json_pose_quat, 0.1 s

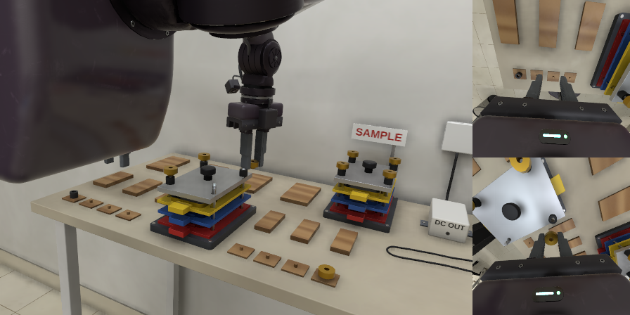R 473 -72 136, 0 0 -100, 93 -38 0, 25. L 390 220 105, 0 -1 -100, 0 -100 1, 36. Base. Camera -201 -371 354, 86 43 -28, 46 -89 6
{"right": {"position": [0.473, -0.072, 0.136], "rotation": [0.000, 0.830, 0.558, -0.003], "gripper": 0.025}, "left": {"position": [0.390, 0.220, 0.105], "rotation": [0.004, 1.000, -0.001, 0.001], "gripper": 0.036}, "base": [0.000, 0.000, 0.000]}

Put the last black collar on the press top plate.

{"right": {"position": [0.482, -0.061, 0.141], "rotation": [0.000, 0.830, 0.558, 0.000], "gripper": 0.000}, "left": {"position": [0.371, 0.270, 0.094], "rotation": [0.001, 1.000, 0.000, 0.000]}}
